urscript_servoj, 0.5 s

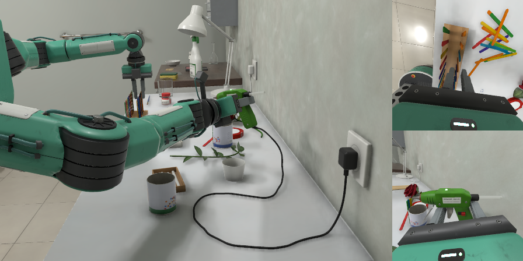R joints 76 4 -91 75 158 25 79, 734 241 182, 68 73 -3, 69 -62 37, 55. L joints 113 104 -109 102 83 -95 -89, 376 682 118, 0 4 -100, 100 5 1, 18. Torso joints 523. Base. Camera 636 -801 438, -3 95 -30, 100 2 -4
servoj([1.3216, 0.0678, -1.5963, 1.3091, 2.7554, 0.4393, 1.3791]) # right
rq_move(127) # right
servoj([1.9808, 1.8076, -1.8970, 1.7771, 1.4474, -1.6537, -1.5446]) # left
rq_move(214) # left
set_torso([0.523])
set_base([0.000, 0.000, 0.0000])

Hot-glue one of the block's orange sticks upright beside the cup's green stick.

servoj([1.9640, 1.8081, -1.9130, 1.7757, 1.4453, -1.6229, -1.5343]) # left
rq_move(255) # left
set_base([0.000, 0.000, -0.0001])
